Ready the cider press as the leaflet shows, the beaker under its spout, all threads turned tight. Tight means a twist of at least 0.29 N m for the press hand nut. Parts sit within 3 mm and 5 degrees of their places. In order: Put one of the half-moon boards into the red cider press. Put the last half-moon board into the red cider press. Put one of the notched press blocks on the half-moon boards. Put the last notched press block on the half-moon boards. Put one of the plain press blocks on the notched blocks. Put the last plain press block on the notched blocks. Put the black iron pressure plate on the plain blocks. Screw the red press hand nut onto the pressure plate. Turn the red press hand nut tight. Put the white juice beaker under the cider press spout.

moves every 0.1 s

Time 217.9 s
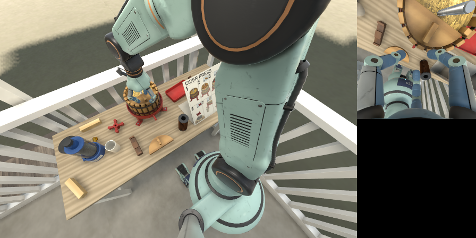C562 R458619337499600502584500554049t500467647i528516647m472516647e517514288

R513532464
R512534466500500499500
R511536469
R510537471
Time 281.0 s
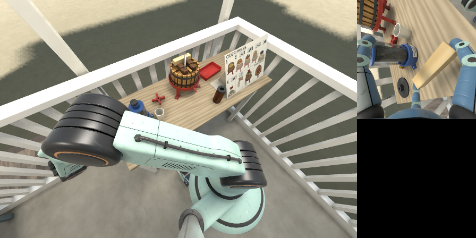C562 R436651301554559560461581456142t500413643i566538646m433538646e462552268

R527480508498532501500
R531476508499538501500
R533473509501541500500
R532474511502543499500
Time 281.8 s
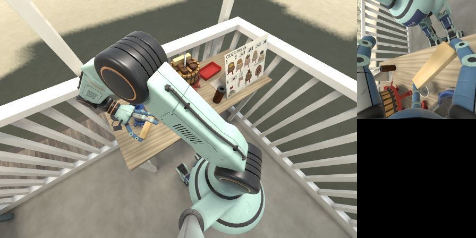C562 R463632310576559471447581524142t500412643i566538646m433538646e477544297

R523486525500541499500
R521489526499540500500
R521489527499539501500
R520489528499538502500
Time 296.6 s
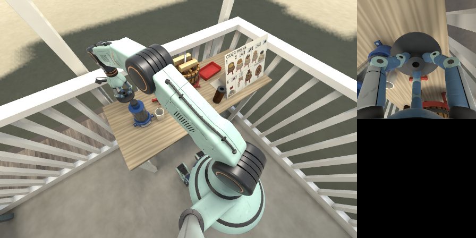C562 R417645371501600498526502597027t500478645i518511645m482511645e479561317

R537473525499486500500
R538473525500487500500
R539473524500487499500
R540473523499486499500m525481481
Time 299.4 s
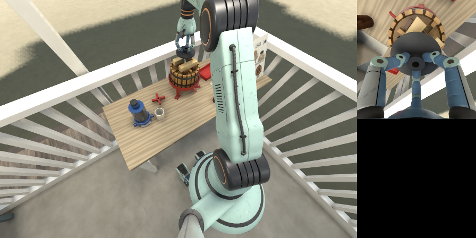C562 R508606415501600500431501572027t500477646i519510645m482511645e524540330

R500505499
R500505500
R500505500
R500506499
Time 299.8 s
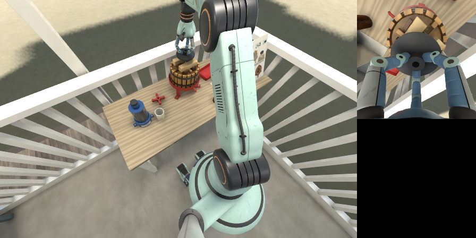C562 R508609415501600499431501572027t500477646i519510645m482511645e524540330

R500508499
R500510500
R500512500
R500511500m524480482
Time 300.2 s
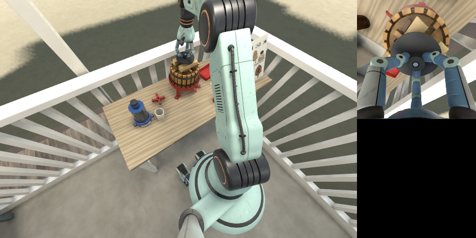C562 R508615415501600499431501572027t500477646i519510645m482510645e524541330

R501509499
R501507499
R500503500
hold
hold
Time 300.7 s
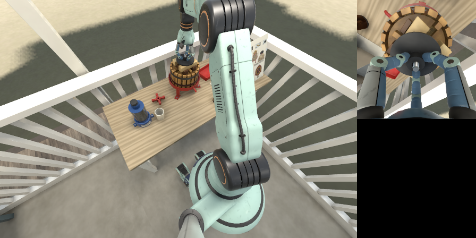C562 R508618415501600500431501572028t500477646i519510645m481510645e524541331

R500501500t500513495i487490493m513489493
Rt500501500i499500500m501500500
Rt500498500i502501500m498501500
Rt500496500i503502500m497502500
Rt500491500i508504500m492504500
Rt500490500i510506501m490506501
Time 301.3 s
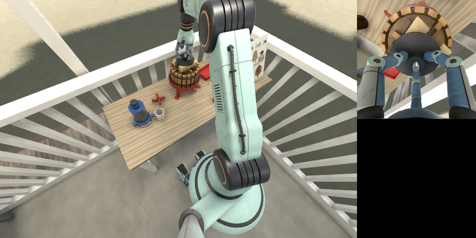C562 R508618415501600500431501572040t500471646i524513645m476513645e524541331

Rt500490500i508504501m492505501
Rt500494500i506504501m494504501
R500499500t500500501i504503501m496503501
R500495500t500502500i504503501m496503501
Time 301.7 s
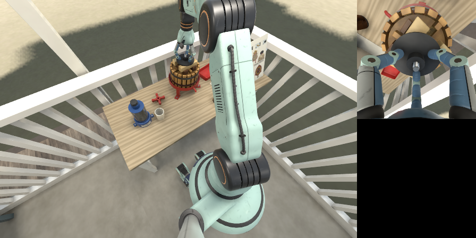C562 R508617415501600500431501572055t500464647i530518646m470518646e524541331

R500487500t500503500i501501501m498501501
R500478500i499499500m501499500
R500470500
R500466500
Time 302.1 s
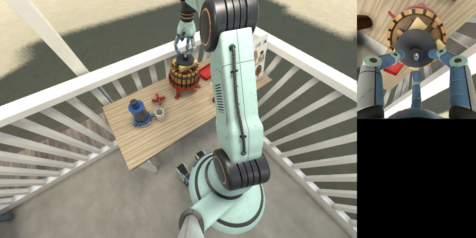C562 R508606415501600500431501572053t500466646i530517647m470517647e524540330

R499469500
R499477500
R500487500
R500495501
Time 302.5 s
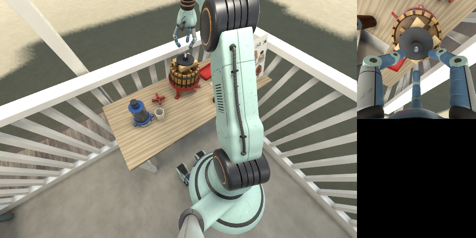C562 R508598415501600500431501572053t500466646i530517647m470517646e524539330

hold
hold
hold
R495505496500499500500t500498500i501501500m499501500
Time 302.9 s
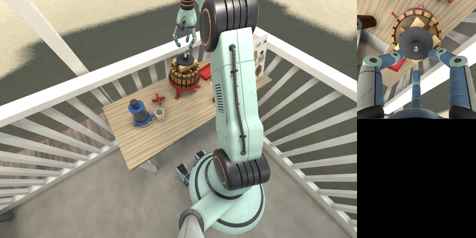C562 R507598415501600500431501572053t500466646i530517647m470517647e524540330

R489510491500498500500
R481517484500496500500
R474523478500494500500
R471527474500493500500
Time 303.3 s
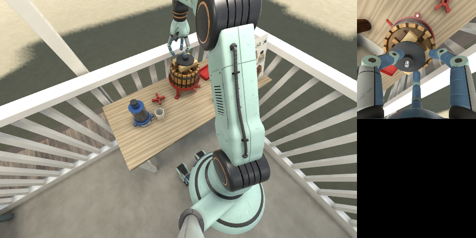C562 R500605408501600500427501568056t500464646i531518647m469518647e521535325

R470529472501492500500
R471531471501492500500
R472532473500492500500
R473534476500492501500
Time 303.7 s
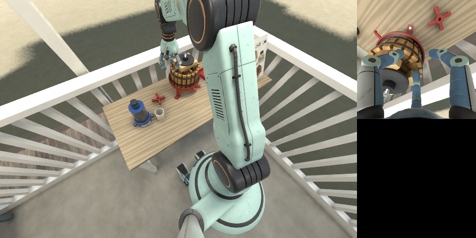C562 R485621395501600501418500557056t500464646i531518647m469518647e516531319

R473538478500493501500
R474539480500493500500
R475540483500493500500
R476542486500494501500
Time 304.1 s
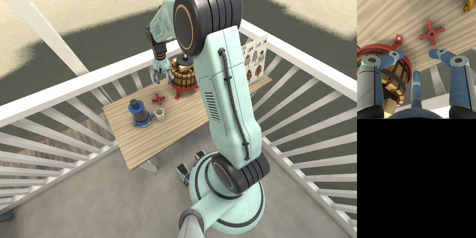C562 R474638387501600501413500549056t500464646i531518647m469518647e510534319

R477544489500494501500
R478542491500495500500
R479538493500496500500
R484529496500497501500
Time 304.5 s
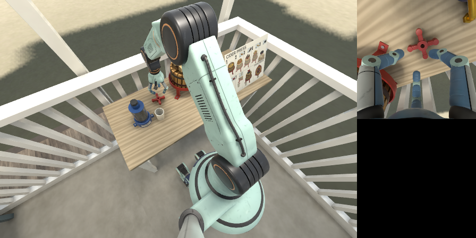C562 R465654384501600501410501543056t500464646i531518647m469518647e503542323

R490519497500498501500
R496509499
R499503500
hold
hold
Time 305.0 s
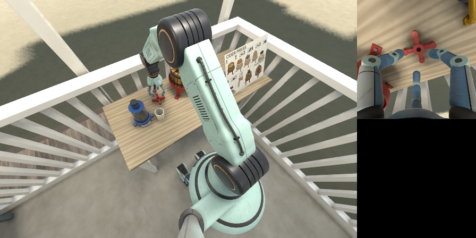C562 R463660383500600501409500541056t500464646i531518647m469518647e500545324

R501506499500499500500
R502513497
R504520496
R504524496499500501500
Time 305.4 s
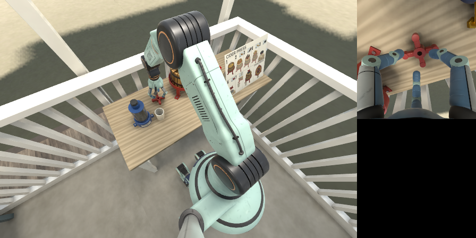C562 R463665382500600501408500540056t500464646i531518647m469518647e500547325

R503525497
R501523499
R500517499
R500510500
